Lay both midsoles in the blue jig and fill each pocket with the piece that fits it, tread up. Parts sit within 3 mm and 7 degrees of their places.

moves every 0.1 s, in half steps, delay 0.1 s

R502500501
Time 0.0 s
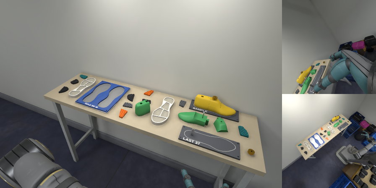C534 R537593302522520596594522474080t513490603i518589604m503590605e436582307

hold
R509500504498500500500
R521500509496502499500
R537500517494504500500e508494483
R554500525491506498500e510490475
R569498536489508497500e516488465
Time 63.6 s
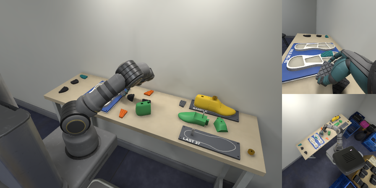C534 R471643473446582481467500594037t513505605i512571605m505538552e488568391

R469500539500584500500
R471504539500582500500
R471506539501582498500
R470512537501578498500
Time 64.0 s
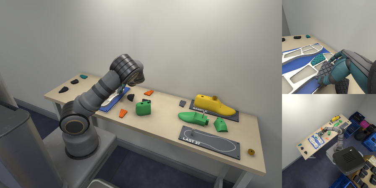C534 R467643479443582503505500600037t513505605i512571605m505538552e485562387

R474518534500574498500
R477528524500560500500
R484536519500542500500
R492530510500524500500
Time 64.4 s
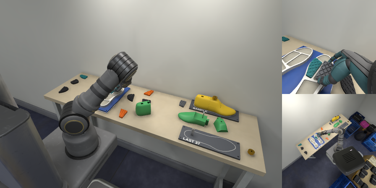C534 R462646485450582526546500589037t513505605i512571605m505538552e485562387

hold
hold
R500502500
hold
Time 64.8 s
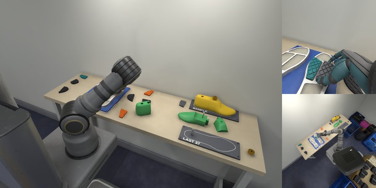C534 R461649486452582530553500585037t513505605i512571605m505538552e487565388

hold
hold
Rt499511499
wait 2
R502506501502500500500
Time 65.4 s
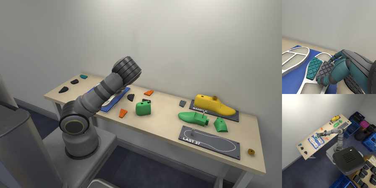C534 R461649486452582530553500585037t512505605i512571605m505538552e487565388

R502510501504498499500
R504516501
R504516501
R502512500
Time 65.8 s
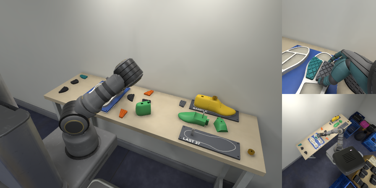C534 R462651487452582530552499585037t512505604i512571605m505538552e489568388

hold
hold
R500502500
Rt501511500
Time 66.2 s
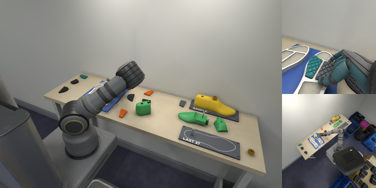C534 R462652487452582531552499585036t512506604i512572605m505538552e490569388

hold
hold
R500498500506502509500
R501494498510504516500
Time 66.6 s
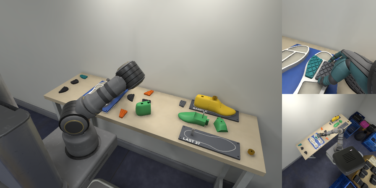C534 R462652487452582531552499585036t512506605i512572605m505538552e490569388

R501494498510504516500
hold
R500500500
R500506500
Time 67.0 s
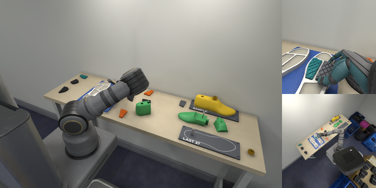C534 R462651486447577535553499585036t512506605i512572605m505538552e494575384

hold
hold
hold
hold
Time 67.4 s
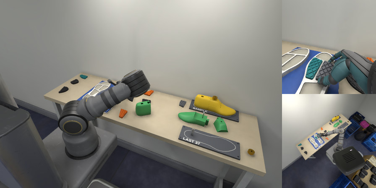C534 R462652486447577535554498584036t512506605i513571605m505538552e495576384

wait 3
R500502502500500502500t500505500i500494500
Rt499500500i500499500
R502502501501500504500t500499500i500501500
Rt500499500i500502500
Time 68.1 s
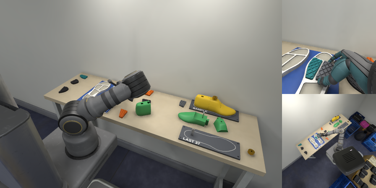C534 R462652487446576536554498584039t512504605i512572605m505538552e495576384

Rt500498500i500502500
R500498500t500497500i500503500
R500494500t499494500i500506500m500499504
R500486500t499493500m500499505
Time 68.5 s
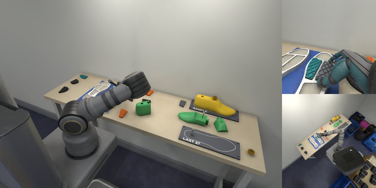C534 R462652487445576536554499584043t513501605i512576605m505538553e496577384

R500468500t500496500
R501452498499500496500t501500500m500500505
R510442491493500489500m500500505
R519442485487500481500t500502500
